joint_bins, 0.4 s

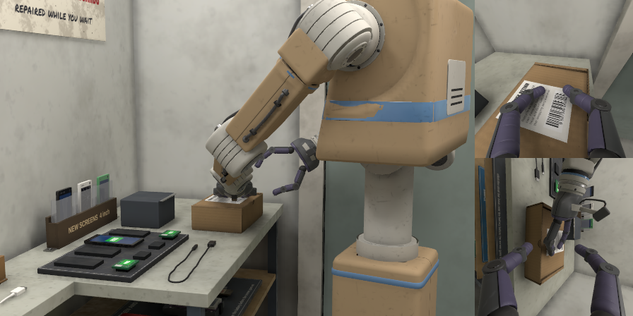R joints -14 26 0 131 -47 -35 55, 370 -181 130, 69 51 -52, 55 11 83, 70, tips 0 -44 146, 0 43 147. L joints 46 -4 -83 55 -2 -6 138, 469 -172 75, 46 -80 -39, -87 -49 -1, 28, tips 0 23 146, 0 -22 147. Torso joints 612. Base. Camera -313 1180 398, 49 -86 -14, -87 -50 0

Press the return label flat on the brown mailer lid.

128 128 128 128 128 128 128 140 128 128 128 128 128 128 127 143 130 153 125 118 128 57 128 128 128 128 128 128 128 128 128 128
